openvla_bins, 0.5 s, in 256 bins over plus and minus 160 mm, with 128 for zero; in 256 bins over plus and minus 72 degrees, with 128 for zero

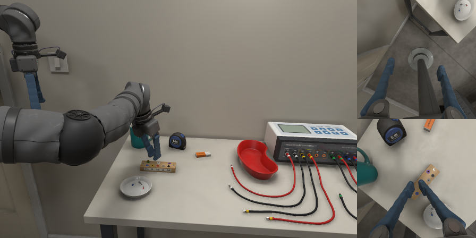R -89 130 897, 17 81 56, 72 29 -64, 13. L -449 -42 773, -2 92 39, 43 36 -83, 124. Camera 1347, 2 -92 -39

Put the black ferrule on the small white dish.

165 139 119 132 133 126 19 128 128 128 128 128 128 255
